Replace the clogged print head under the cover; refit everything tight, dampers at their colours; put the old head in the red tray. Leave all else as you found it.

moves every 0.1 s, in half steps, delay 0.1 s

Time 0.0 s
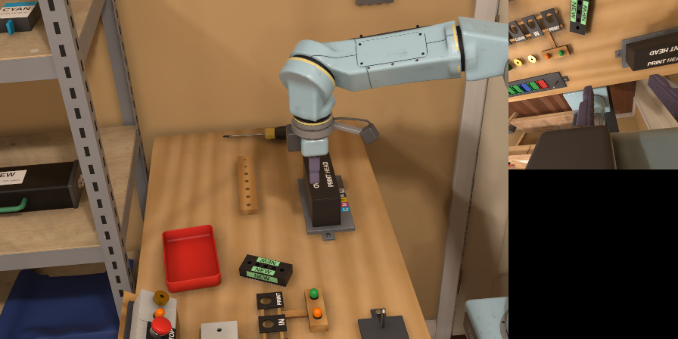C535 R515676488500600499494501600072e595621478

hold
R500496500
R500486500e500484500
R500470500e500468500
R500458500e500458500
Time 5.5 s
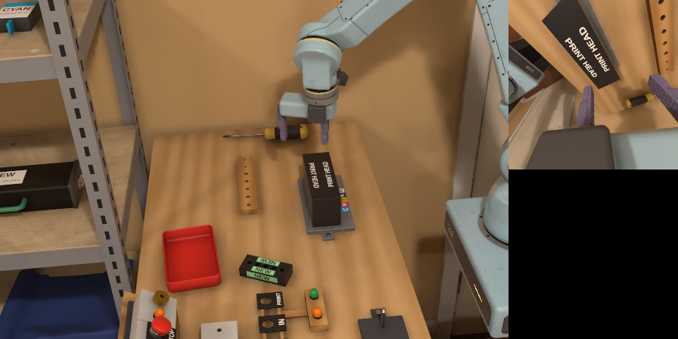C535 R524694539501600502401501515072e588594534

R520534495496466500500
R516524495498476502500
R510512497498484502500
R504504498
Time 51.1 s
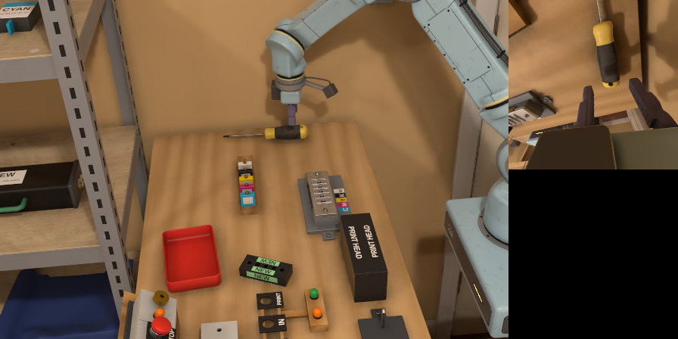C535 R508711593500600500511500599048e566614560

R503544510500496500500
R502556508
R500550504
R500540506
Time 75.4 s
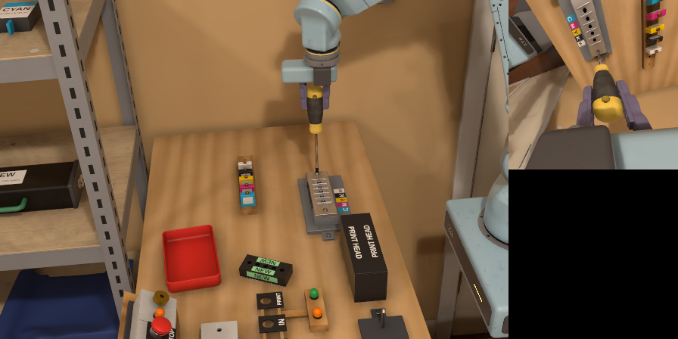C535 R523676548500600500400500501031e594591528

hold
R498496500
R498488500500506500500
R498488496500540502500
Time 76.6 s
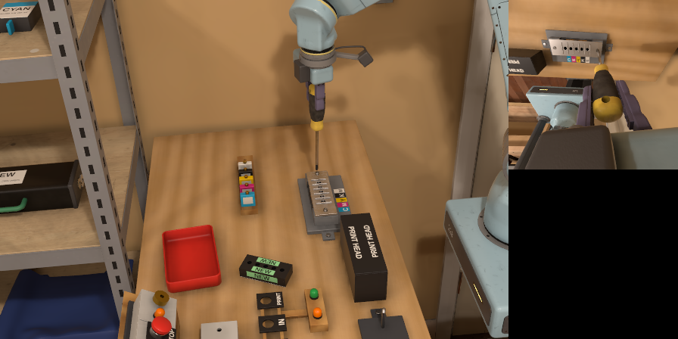C535 R520674545500600500495500600031e592592525

R488500501500600500500
R488498503500600500500
R490500505500602500500
R490500507500602500500
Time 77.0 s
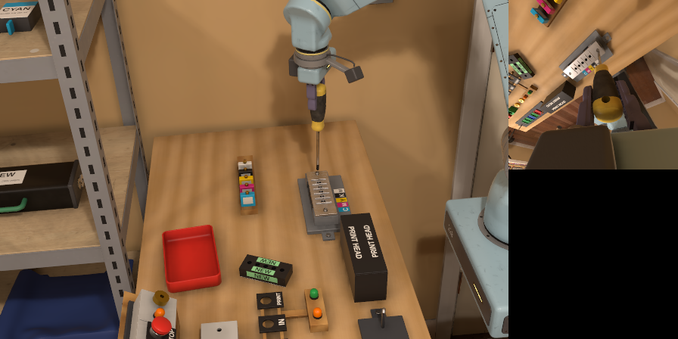C535 R518674546500600500558500582031e590592524

R491500509500604500500
R495500510502604500500
R497500512502604502500
R499500512500604502500
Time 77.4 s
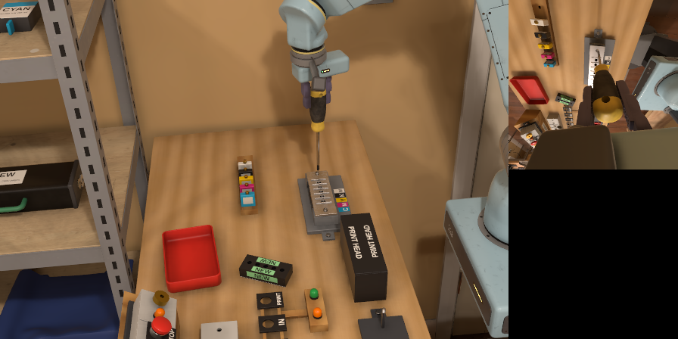C535 R516674548500600500600500507031e587593523

R501500512500608502500
R505500512500606500500
R507500510500602500500
R507498510500604502500
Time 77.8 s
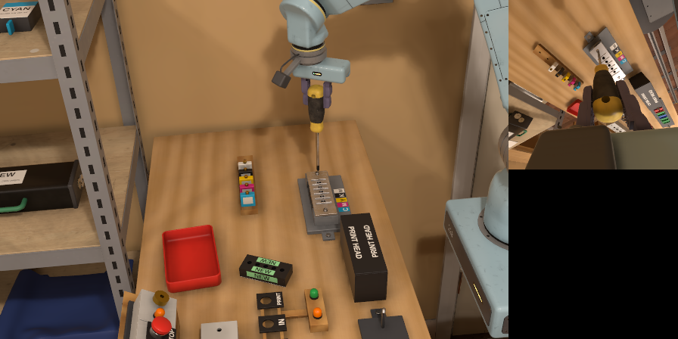C535 R517674551500600500575500434031e586593521

R508498507500602502500
R512500505500604500500
R512500503500604500500e508498498
R508500501500578502500
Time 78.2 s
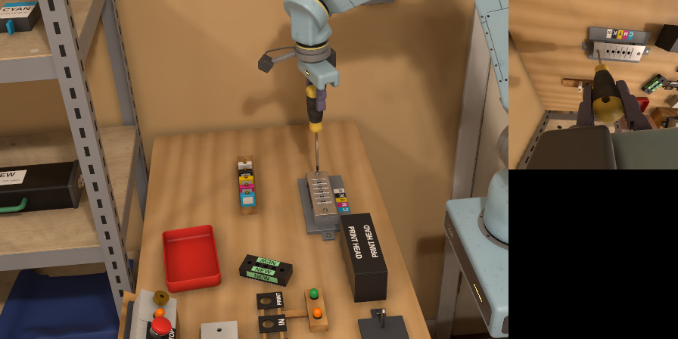C535 R519674552500600500517500401031e587593520

R504502502500538502500
R500506500500510500500
R500512500
R498512500500476500500
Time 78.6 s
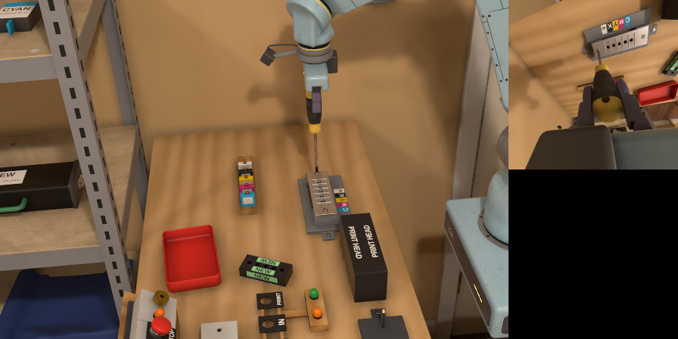C535 R520676552500600500499500400031e587593520

R492508499500434500500
R490506497500406498500
R490506495500396498500
R492506493500396498500
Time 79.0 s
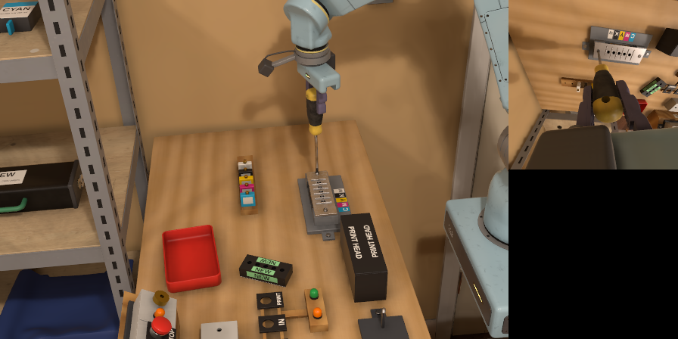C535 R518676551499600500556501417031e587593521

R491506491500392498500
R493506488500390498500
R495506488500392498500
R499506488500390498500
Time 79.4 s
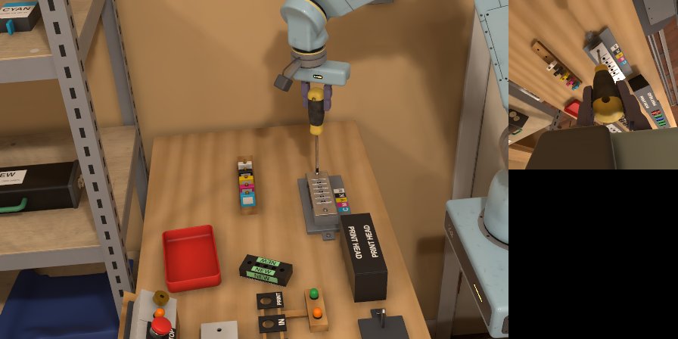C535 R516676549499600500598501483031e587593523

R501506488500392498500
R503506488500392498500
R505506490500394498500
R507506492500396498500
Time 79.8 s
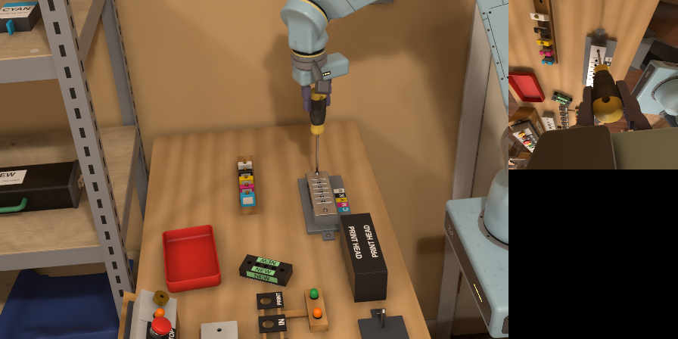C535 R517676546499600500575501566031e588593524

R509506491500396498500
R512506493502394498500
R514506497502394500500
R514506499500396500500
